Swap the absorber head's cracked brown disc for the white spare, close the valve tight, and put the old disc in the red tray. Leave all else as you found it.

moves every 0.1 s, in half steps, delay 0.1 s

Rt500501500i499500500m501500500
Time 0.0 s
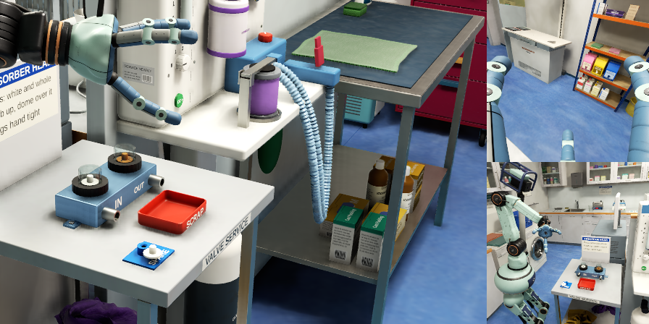C524 R485584520599511509505536407142t500418647i571541647m429541647e403531443

R493502511512504503500t500512500i490494500m510494500
R484504525533510510500
R475508543555518515500t500511499i491495499m509495499
R467512555573526518500t500507499i491495499m509495499
R463516563586534519500t500506500i490495500m510495500
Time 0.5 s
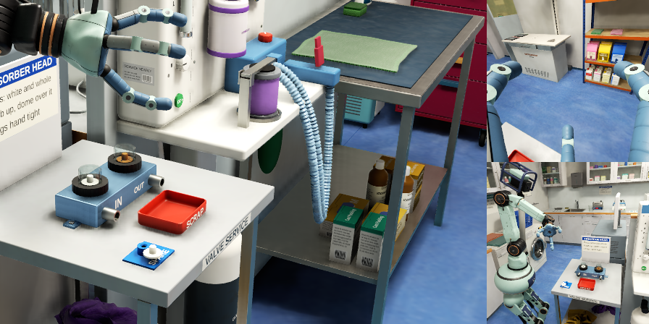C524 R480585527598517504492563422121t500431647i560534647m440534647e406530449

R464518567592538519500t500505500i490494500m510494500
R465522569593542518500t500505500i489494500m511494500
R465526569596546515500t500507500i490494500m510494500
R468530569594548512500t500508500i496497500m504497500
R471530566590550510500t500509500i496497500m504497500
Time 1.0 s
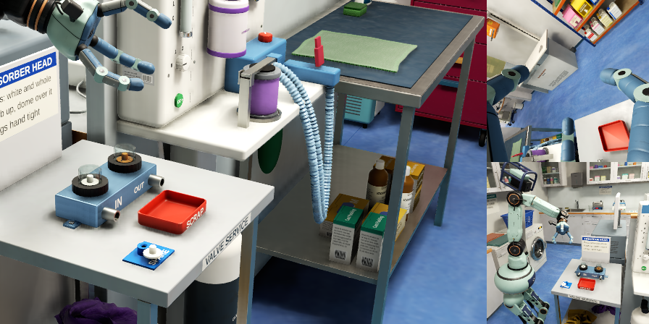C524 R470592545593537490464593507092t500441647i544526647m456526647e410532470

R473532565590556510500t500509500
R475536565589558509500t500500501i494497500m506497500
R478536563585560507500t500513499i478488496m522488496
R480538562585564507500t500506499i493496499m507496499
R482540558582568507500t500519497i485491496m515491496
